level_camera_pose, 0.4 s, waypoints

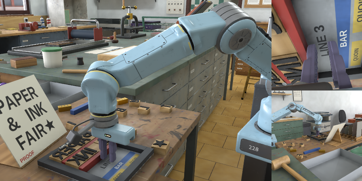R -77 359 592, 1 100 0, 88 0 -48, 16. Base. Camera 388, 0 30 95, 100 0 0
R481590398501600500588500452016 B500500500

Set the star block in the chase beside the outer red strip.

R485582399500600500589500454016
